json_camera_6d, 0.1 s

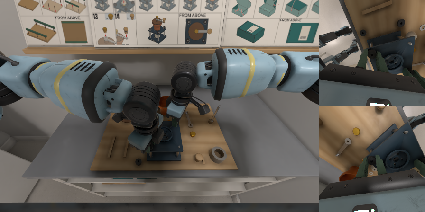R 70 63 470, 0 70 72, -48 63 -61, 23. L -34 138 397, 1 70 72, 48 -63 61, 24. Base. Head 0 46. Camera 1352, 0 -70 -72
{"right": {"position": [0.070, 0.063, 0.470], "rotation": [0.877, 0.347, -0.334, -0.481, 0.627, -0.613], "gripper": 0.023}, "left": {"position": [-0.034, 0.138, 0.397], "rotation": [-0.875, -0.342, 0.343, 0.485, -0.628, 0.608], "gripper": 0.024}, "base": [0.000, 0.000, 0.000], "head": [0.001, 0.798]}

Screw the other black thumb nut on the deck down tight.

{"right": {"position": [0.071, 0.063, 0.470], "rotation": [0.541, 0.604, -0.585, -0.841, 0.387, -0.378], "gripper": 0.019}, "left": {"position": [-0.035, 0.138, 0.397], "rotation": [-0.537, -0.603, 0.589, 0.843, -0.391, 0.368], "gripper": 0.018}, "base": [0.000, 0.000, 0.000], "head": [0.001, 0.796]}
